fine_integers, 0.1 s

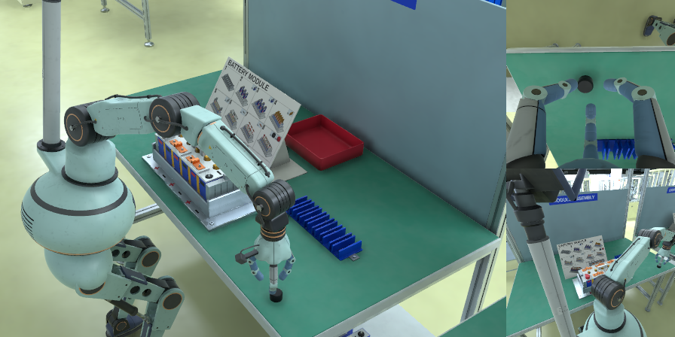R 153 -655 57, 0 1 -100, 51 86 0, 46, tips 0 -31 146, 26 16 146, -27 16 146. Base. Camera -499 -1577 1153, 45 70 -56, 84 -54 0
15322,-65476,5701,-8276,-30299,-83,4575,0,-3092,14633,2649,1567,14643,-2662,1573,14647,0,0,0

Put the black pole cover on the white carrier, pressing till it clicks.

15321,-65394,5770,-8278,-30301,-64,4598,0,-3098,14631,2663,1574,14639,-2682,1571,14648,4,-594,0
